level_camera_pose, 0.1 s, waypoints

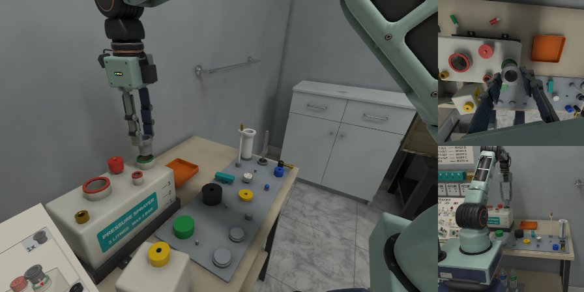R -185 231 487, 1 100 1, 21 -1 98, 43. Base. Camera 1232, 2 47 88, 100 -3 0
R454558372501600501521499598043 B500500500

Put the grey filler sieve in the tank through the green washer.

R453558371501600501519499598038
